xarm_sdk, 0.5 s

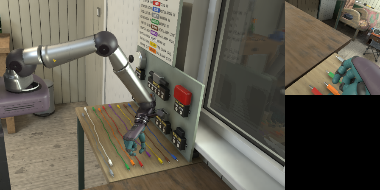R 447 -319 38, 1 -39 -92, -97 -23 9, 10, tips 18 29 107, 18 64 108, 6 44 74, -10 40 66, -21 39 60. Base. Camera -78 -1161 742, 49 78 -39, 86 -50 7
arm.set_servo_cartesian([447.1, -319.1, 37.8, 174.5, -22.1, -74.7])
arm.set_gripper_position(90)
arm.move_thumb(17.6, 28.9, 106.7)
arm.move_index(18.0, 64.4, 107.9)
arm.move_middle(6.3, 43.6, 74.0)
arm.move_ring(-9.8, 40.0, 65.8)
arm.move_little(-21.5, 39.1, 59.5)
base.move(0.0, 0.0, 0.0)

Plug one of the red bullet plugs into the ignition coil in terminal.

arm.set_servo_cartesian([449.6, -334.8, -0.5, 174.6, -22.1, -74.7])
arm.set_gripper_position(91)
arm.move_thumb(17.7, 28.7, 106.9)
arm.move_index(17.9, 64.5, 108.0)
arm.move_middle(6.3, 43.4, 73.9)
arm.move_ring(-9.8, 40.0, 65.9)
arm.move_little(-21.3, 39.1, 59.6)
base.move(-0.1, -0.2, 0.0)
